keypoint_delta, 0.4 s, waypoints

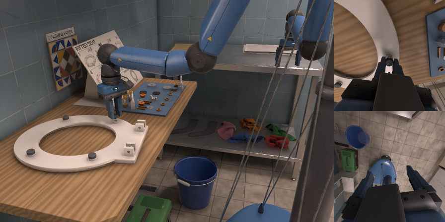R 600 398 1396, 0 100 0, 99 0 13, 94. L -202 454 958, 0 100 0, 75 0 66, 22. Base. Camera 509, -1 42 91, 100 2 0

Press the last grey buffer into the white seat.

R500500500 L500516499484501486517501515 B500500500
